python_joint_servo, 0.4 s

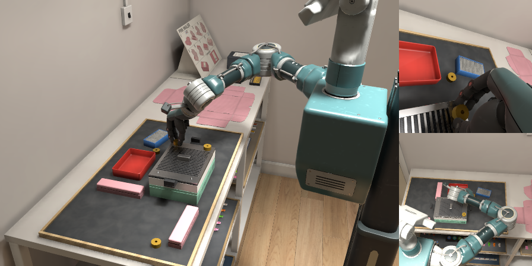R joints 90 44 -98 116 51 -93 105, 534 -136 112, 0 0 -100, 85 -52 0, 17, tips 15 29 124, 25 60 126, 6 62 125, -10 40 62, -21 39 56. Torso joints 649. Base. Camera 20 855 743, 35 -81 -48, -91 -41 2
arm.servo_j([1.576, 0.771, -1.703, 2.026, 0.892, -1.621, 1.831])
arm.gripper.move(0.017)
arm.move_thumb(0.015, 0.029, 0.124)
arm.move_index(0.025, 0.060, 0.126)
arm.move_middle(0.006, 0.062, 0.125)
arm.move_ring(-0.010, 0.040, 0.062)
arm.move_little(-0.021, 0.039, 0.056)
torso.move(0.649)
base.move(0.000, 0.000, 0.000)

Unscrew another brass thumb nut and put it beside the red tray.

arm.servo_j([1.582, 1.006, -1.709, 2.034, 1.033, -0.995, 0.884])
arm.gripper.move(0.002)
arm.move_thumb(0.017, 0.046, 0.119)
arm.move_index(0.023, 0.049, 0.123)
arm.move_middle(0.005, 0.056, 0.123)
arm.move_ring(-0.010, 0.041, 0.057)
arm.move_little(-0.021, 0.040, 0.053)
